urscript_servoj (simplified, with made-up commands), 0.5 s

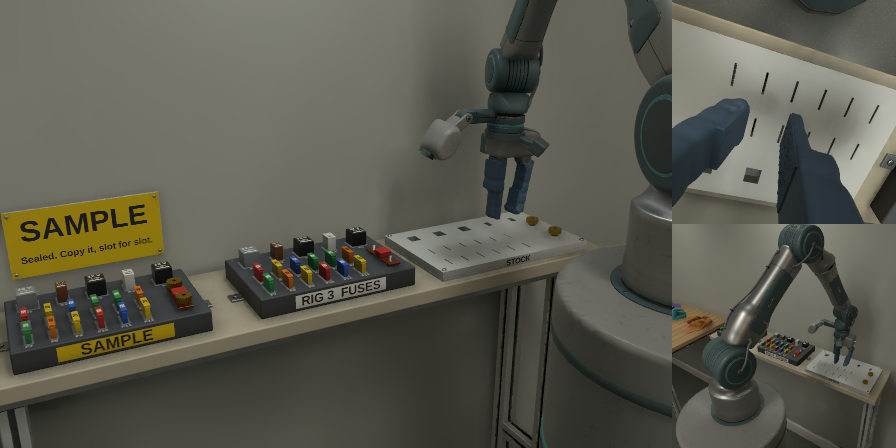R joints 26 39 108 6 34 -21, 506 -217 69, 1 6 -100, 18 98 6, 30. Torso joints 264. Base. Camera -322 745 489, 76 -56 -34, -59 -80 -2
servoj([0.4568, 0.6841, 1.8831, 0.1098, 0.5944, -0.3631])
rq_move(171)
set_torso([0.264])
set_base([0.000, 0.000, 0.0000])

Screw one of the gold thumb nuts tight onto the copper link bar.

servoj([0.6434, 0.7896, 1.7605, 0.0831, 0.6194, -0.5253])
set_base([0.000, 0.000, -0.0002])
